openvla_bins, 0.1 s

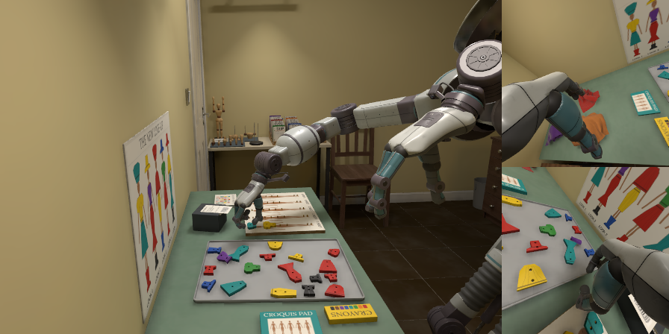R -9 222 1418, 0 97 25, -77 16 -62, 18, tips 24 31 134, 25 85 135, 9 54 92. L 282 59 680, 0 97 25, 93 -9 35, 119, tips 22 14 152, 30 -130 154, 6 -130 154. Base. Camera 645, -2 -96 -26

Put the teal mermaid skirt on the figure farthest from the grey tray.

126 130 120 129 149 134 41 128 128 128 128 128 128 128 128 128 128 128 128 128 128 128 255 128 128 128 128 128 128 128 128 128 128 128 128
